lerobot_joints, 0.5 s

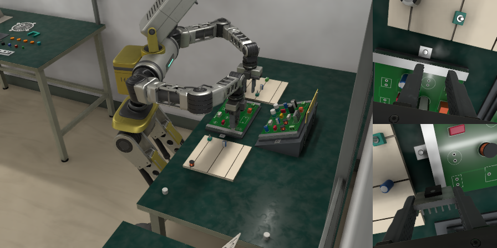R joints 99 26 -105 105 -84 78 -91, 405 -67 868, -1 0 -100, 20 98 -1, 49. L joints 83 51 -85 108 86 -91 -45, 427 213 868, 0 0 -100, 98 -20 0, 31. Torso joints 342. Base. Camera 628 -1536 1936, -23 78 -59, 97 25 -5
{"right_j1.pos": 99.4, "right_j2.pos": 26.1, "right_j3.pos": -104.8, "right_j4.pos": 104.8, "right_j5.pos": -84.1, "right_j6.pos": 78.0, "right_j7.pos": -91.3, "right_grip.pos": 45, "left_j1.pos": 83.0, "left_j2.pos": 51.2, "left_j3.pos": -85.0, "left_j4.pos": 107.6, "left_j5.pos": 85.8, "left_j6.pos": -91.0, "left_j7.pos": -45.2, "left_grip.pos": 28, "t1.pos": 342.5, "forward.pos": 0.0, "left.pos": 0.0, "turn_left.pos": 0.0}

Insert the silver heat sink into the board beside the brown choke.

{"right_j1.pos": 93.9, "right_j2.pos": 5.4, "right_j3.pos": -103.5, "right_j4.pos": 83.4, "right_j5.pos": -84.9, "right_j6.pos": 77.5, "right_j7.pos": -91.2, "right_grip.pos": 36, "left_j1.pos": 80.2, "left_j2.pos": 55.1, "left_j3.pos": -85.0, "left_j4.pos": 97.1, "left_j5.pos": 83.9, "left_j6.pos": -87.8, "left_j7.pos": -59.7, "left_grip.pos": 28, "t1.pos": 342.5, "forward.pos": 0.0, "left.pos": 0.0, "turn_left.pos": 0.0}
